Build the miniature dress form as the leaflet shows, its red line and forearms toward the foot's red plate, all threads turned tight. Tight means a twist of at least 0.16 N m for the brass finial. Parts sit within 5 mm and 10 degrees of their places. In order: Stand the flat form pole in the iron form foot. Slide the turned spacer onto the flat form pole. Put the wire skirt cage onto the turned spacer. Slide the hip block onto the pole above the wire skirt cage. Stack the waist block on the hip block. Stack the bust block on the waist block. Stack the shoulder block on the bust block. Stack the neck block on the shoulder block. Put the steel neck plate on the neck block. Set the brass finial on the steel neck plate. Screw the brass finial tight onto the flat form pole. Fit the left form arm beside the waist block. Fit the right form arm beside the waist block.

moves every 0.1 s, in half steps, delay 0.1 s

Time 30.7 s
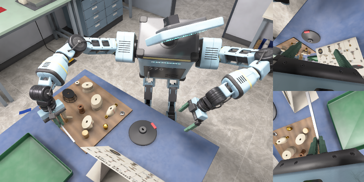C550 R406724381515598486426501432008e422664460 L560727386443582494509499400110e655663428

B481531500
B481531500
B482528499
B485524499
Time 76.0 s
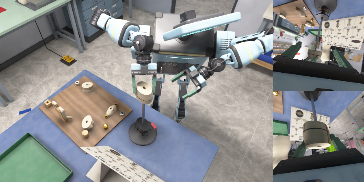C550 R508678392503576435600499503077e455641484 L550693409416546471534501406110e666643446

R501512502
R500512500
R500510500
R500510500
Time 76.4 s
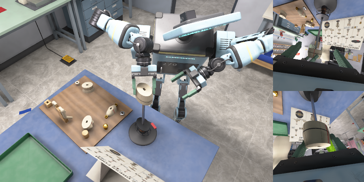C550 R508681392503576435600499503077e454642483 L550693409416546471534501406110e666643446

R500510500
R500510500
R500510500
R500510500
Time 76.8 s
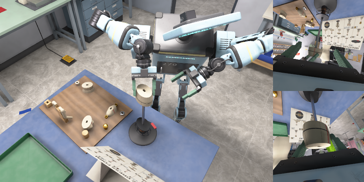C550 R508683392503576435600499503077e454642483 L550693409416546471534501406110e666643446

hold
hold
R500498500498500501500
hold
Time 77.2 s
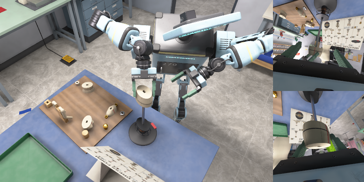C550 R508684392503576435600499503077e454642483 L550693409416546471534501406110e666643446

hold
R501514502
R501532502
R501554502e481528481
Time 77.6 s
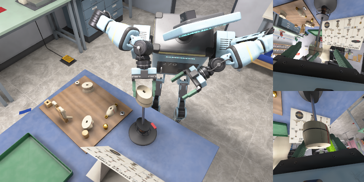C550 R508685392502575434600499503077e454642483 L550693409416546471534501406110e666643446

R498566501e478536475
R498576501e485530479
R500578500
R501580502
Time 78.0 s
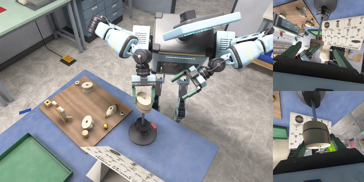C550 R508697392502575434600499503077e450648479 L549693409416546471534501406110e666643446

R501582502
R500580500
R500580500e493534470
R499582503502498499500e484554465
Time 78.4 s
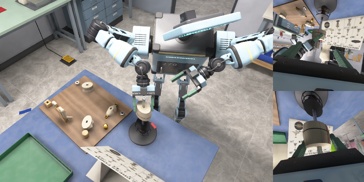C550 R509715393503575434600499503077e450653474 L550693409416546470534501406110e666643447

R501580502e484558465
R500572500500500500500e493544470
R500562500e499532476
R501542502
